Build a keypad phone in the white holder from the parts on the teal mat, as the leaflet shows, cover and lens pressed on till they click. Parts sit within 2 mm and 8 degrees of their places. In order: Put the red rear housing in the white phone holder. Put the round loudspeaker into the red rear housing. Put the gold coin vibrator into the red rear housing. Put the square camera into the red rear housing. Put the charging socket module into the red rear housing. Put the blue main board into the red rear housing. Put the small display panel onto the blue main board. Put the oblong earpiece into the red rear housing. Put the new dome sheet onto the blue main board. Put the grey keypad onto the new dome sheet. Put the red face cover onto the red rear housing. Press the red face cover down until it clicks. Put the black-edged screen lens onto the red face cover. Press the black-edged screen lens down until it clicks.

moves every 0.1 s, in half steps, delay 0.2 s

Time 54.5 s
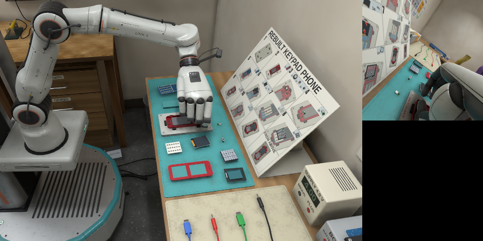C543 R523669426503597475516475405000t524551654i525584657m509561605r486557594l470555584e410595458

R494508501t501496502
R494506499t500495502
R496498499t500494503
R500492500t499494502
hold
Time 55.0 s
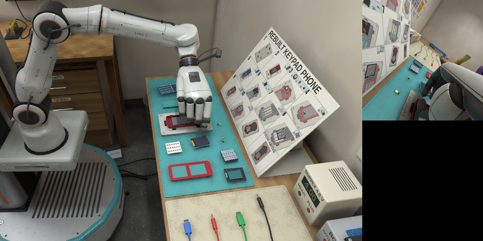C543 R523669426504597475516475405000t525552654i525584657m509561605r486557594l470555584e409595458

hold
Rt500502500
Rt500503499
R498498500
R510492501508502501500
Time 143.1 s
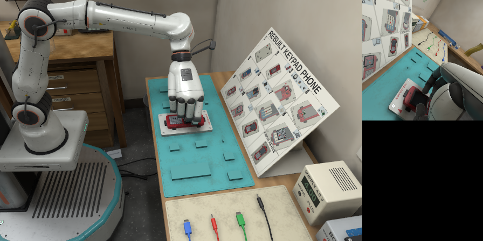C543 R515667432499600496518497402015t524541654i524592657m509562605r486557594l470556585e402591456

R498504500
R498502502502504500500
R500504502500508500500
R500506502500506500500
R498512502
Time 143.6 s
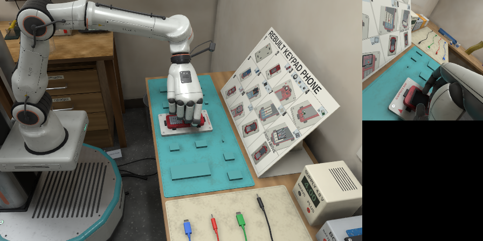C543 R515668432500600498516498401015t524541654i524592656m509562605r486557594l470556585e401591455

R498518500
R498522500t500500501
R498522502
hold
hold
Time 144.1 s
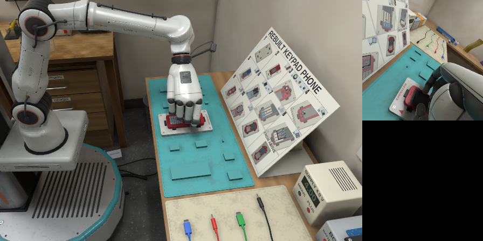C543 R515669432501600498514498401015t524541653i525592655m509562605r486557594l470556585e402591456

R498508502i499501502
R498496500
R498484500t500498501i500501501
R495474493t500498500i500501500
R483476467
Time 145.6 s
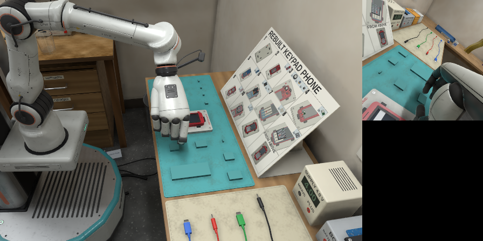C543 R503665410499600501517501401018t524539655i524594656m509562605r486557594l470556585e391588451

R489456494t499493500i499507500
R483438489
R481436489
R483440489
R487452492498500502500
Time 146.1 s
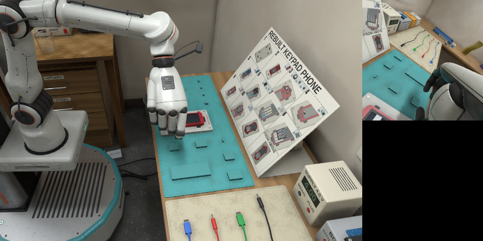C543 R501655408500600500516501401027t523533655i523601657m509562605r486557594l470556585e388587451

R493476495
R498492500
hold
hold
hold
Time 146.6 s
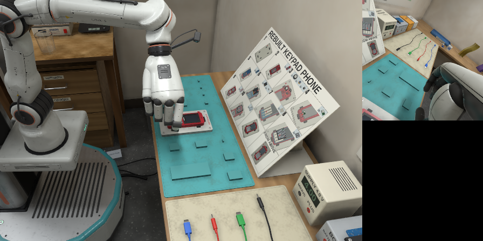C543 R499647407499600500516500401028t523532655i523601657m509562605r486557594l470556585e386587451

hold
hold
hold
hold
hold
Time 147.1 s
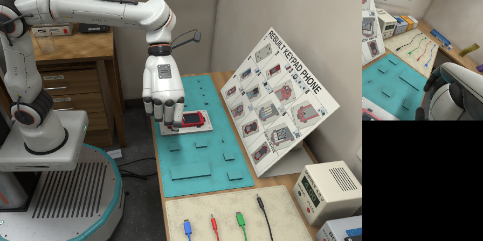C543 R499647407499600500516500401028t523532655i523601657m509562605r486557594l470556585e386587451

hold
hold
hold
hold
hold
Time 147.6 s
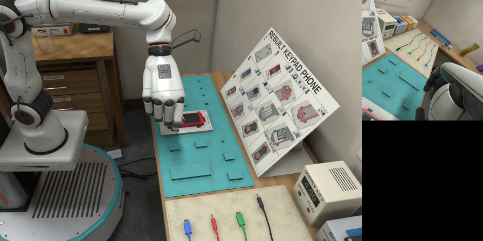C543 R499647407499600500516500401028t523532655i523601657m509562605r486557594l470556585e386587451

done
